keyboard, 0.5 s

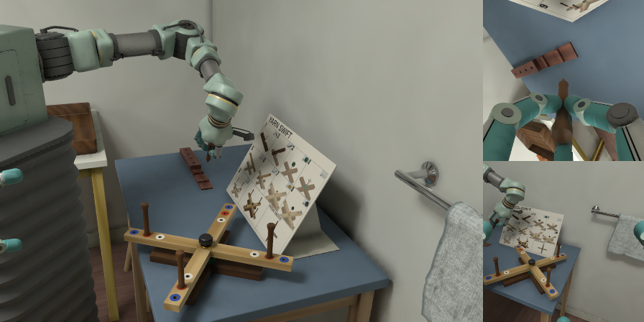R -323 309 559, 79 7 61, 54 39 -74, 142, tips 0 -82 147, 71 41 147, -71 41 147. L -76 513 1205, -18 79 58, 29 61 -74, 7, tips 0 10 146, 10 -5 146, -12 -7 146. Base. Camera 1477, 1 42 91, 100 -2 0

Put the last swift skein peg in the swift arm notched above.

L> d24 f6 s77 k16 e1 l7 x1 thumb 0 0 1 index 0 -1 0
